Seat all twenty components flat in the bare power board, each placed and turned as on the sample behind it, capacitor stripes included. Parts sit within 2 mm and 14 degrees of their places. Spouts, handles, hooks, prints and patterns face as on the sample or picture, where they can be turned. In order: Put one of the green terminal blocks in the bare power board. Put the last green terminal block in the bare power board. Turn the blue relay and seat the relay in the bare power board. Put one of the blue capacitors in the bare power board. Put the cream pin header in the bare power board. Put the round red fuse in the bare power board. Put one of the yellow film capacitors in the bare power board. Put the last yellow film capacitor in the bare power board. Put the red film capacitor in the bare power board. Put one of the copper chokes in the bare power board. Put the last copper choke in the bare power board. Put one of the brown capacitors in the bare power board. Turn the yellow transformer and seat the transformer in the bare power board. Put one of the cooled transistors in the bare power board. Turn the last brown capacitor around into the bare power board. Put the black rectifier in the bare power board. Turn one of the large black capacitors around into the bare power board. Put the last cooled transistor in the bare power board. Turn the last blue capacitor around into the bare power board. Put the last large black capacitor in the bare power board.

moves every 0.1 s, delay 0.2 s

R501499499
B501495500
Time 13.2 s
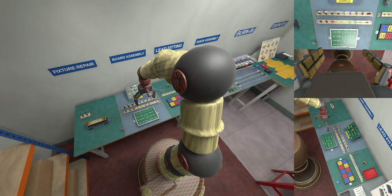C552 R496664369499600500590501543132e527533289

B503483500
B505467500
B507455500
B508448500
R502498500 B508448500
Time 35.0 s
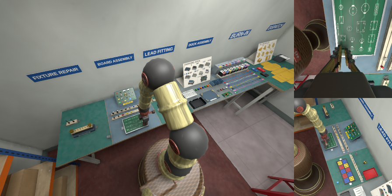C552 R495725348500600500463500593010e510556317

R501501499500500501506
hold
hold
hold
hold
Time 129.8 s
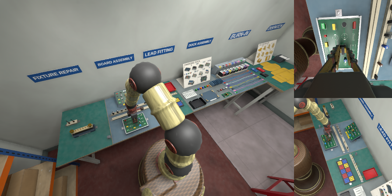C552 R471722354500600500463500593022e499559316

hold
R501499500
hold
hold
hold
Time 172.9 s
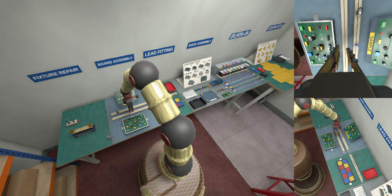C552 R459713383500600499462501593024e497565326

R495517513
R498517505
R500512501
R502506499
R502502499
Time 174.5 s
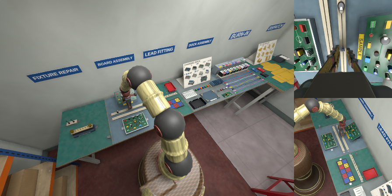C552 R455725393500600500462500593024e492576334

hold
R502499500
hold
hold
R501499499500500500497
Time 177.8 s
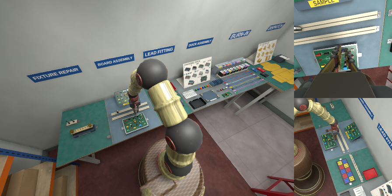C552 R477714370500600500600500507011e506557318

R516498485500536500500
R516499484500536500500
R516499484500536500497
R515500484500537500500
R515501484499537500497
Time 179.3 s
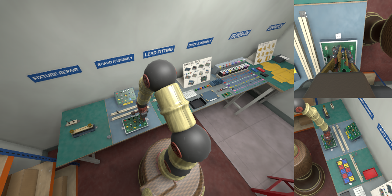C552 R491721355500600500537500407011e511556315

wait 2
R501499500
R501500500500500500497
R501502500500500500497
R501504499500500500497
R501505499
R501503499
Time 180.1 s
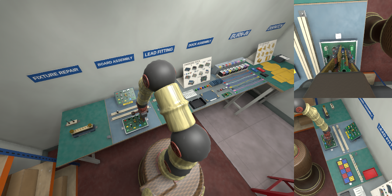C552 R491723355500600500537500407011e511557316

R502501499
hold
hold
R501500499500500500507
hold
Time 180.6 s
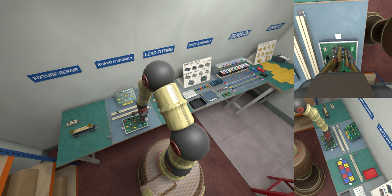C552 R491724355500600500537500407011e510558317

hold
hold
hold
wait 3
R502492500
R501485500500500500513
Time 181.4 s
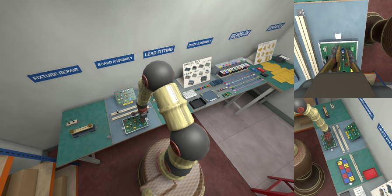C552 R491724355500600500537500407018e510558317

R499477500500499500500
R495474502500496500500
R483479507500487500500
R470488512500479500500
R458495517500472500500
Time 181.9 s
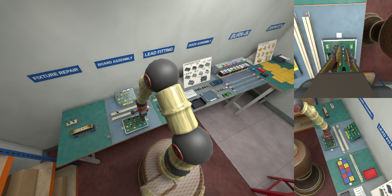C552 R489715356500600500542500409021e511553311

R452498518500468500500
R450499519500466501500
R451498519500466501500
R451498519500466501500
R451498519500466501500
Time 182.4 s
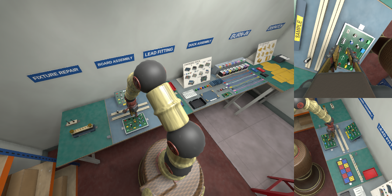C552 R465714365501600500583499445031e499558316

R451498519500466501500
R451498519500466501500
R452498518500467501500
R456500517500469501500
R466504513501476501500
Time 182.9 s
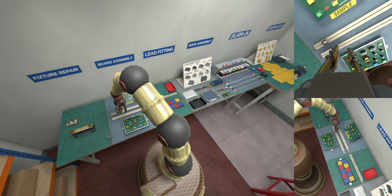C552 R438713375501600499600499505031e485568322

R477509509501483501500
R490512504500491501500
R498511501
R502507500
R502502500
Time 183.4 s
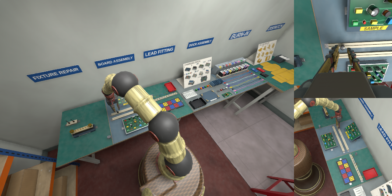C552 R425718381501600499593500538031e479576325

hold
R501499499
hold
hold
hold
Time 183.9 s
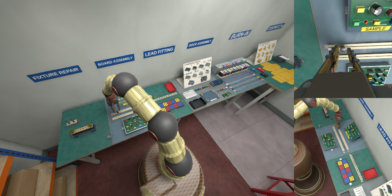C552 R425720381500600500593500538031e478577326

R501501500
R501504500
R501506500
R501506500500500500484
R502505499
R502503499
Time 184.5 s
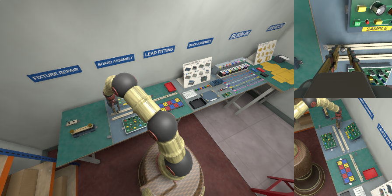C552 R425723381500600500593500537031e477579326

hold
hold
hold
hold
R501492499
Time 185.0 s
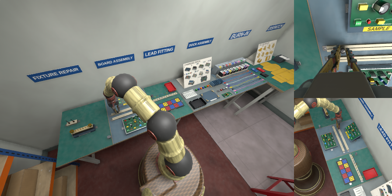C552 R425724381500600500593500537019e477580327

R503485498501500500494
R509478493
R518476485
R529480476
R538487469499500500500
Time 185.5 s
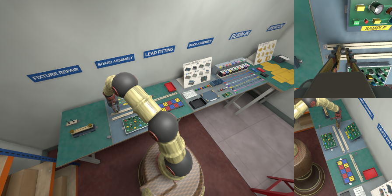C552 R427718379500600501593500538018e481572322

R542493466
R542497466
R540499466
R537500468
R532503473
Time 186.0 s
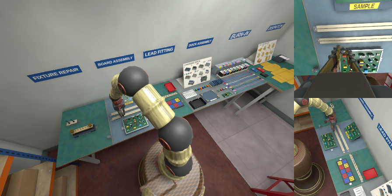C552 R446714363499600501593500537018e492560313

R525507479
R515510488
R507511495
R502507499
R501502500
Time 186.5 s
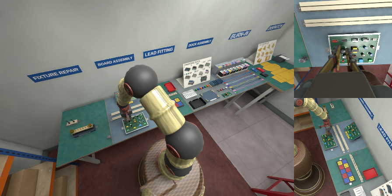C552 R459718352500600500593500537018e495559311

hold
hold
hold
hold
R501499500
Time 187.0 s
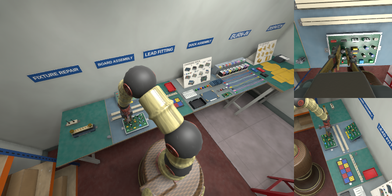C552 R459719352500600500593500537018e495559311

hold
hold
hold
R501499499
R501500499
R501503499
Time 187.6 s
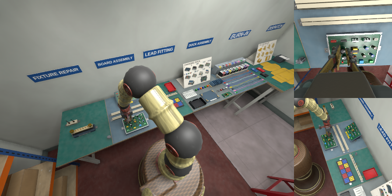C552 R459719352500600500593500537018e495559311

R501504499
R502504499
R502502500
R501501500
hold
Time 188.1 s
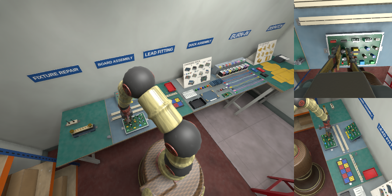C552 R459722351500600500593500537018e494560312

hold
R501500499500500501510
R501500499500500501506
R501500499500500500500
hold
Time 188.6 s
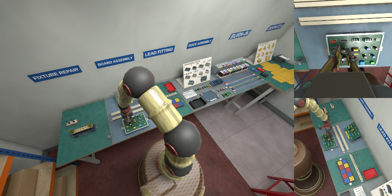C552 R459722352500600500593500537018e494561312

R501499500
hold
hold
hold
hold
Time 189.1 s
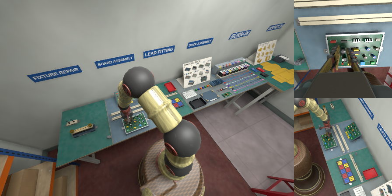C552 R459722352500600500593500537024e494561312

hold
R501492499
R502484499500500500540
R502473500500500500540
R502465500500500500540
R502455501500500500540
R504451503500500500540
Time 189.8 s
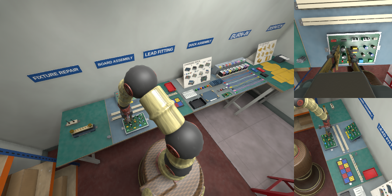C552 R459714351500600500593500537024e499555307

R506455507500500500540
R508464510499500500540
R510479515499500499540
R511491518500500499540
R509497514500500500540
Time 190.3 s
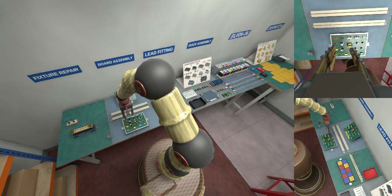C552 R461693356499600500593501538060e507546301

R507498508500500500540
R504499502500500500540
R502499500500500500540
hold
hold
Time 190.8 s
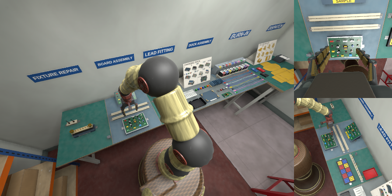C552 R464692360500600500593500538109e508546302

hold
hold
hold
hold
hold
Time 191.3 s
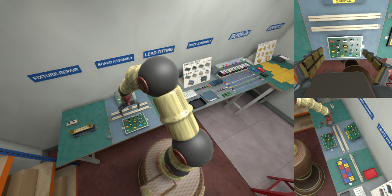C552 R464692361500600500593500538131e508546302

hold
hold
hold
hold
hold
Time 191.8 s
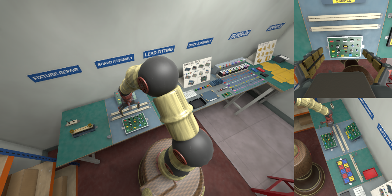C552 R464692361500600500593500538131e508546302

hold
hold
hold
hold
hold
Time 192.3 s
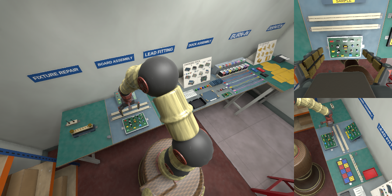C552 R464692361500600500593500538131e508546302

done
